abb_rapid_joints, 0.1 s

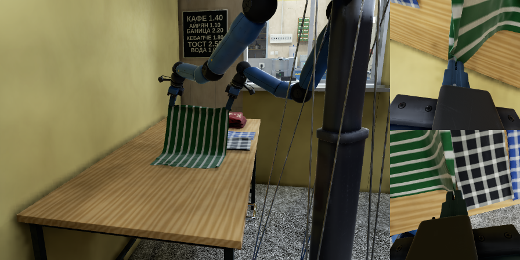R joints -20 17 98 1 -91 -25, 580 -30 1058, 37 15 -92, 68 -71 16, 2. L joints -1 46 49 0 -65 -136, 799 198 1073, 50 -1 -87, -58 73 -35, 2. Torso joints 836. Base. Camera -772 978 1359, 84 -49 -25, -51 -86 -2
T_ROB_R: MoveAbsJ [-20.1,16.8,98.0,0.7,-91.3,-25.2], vmax, fine, tool0;
T_ROB_R: g_MoveTo 2.4;
T_ROB_L: MoveAbsJ [-1.5,46.2,48.7,-0.2,-64.8,-135.9], vmax, fine, tool0;
T_ROB_L: g_MoveTo 1.9;
Set_torso [836.5];
Set_base [0.0,0.0,0.0];

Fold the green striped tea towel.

T_ROB_R: MoveAbsJ [-19.1,17.2,95.1,0.1,-89.1,-26.6], vmax, fine, tool0;
T_ROB_R: g_MoveTo 0.0;
T_ROB_L: MoveAbsJ [-2.2,48.6,41.7,-0.1,-59.4,-135.1], vmax, fine, tool0;
T_ROB_L: g_MoveTo 0.6;
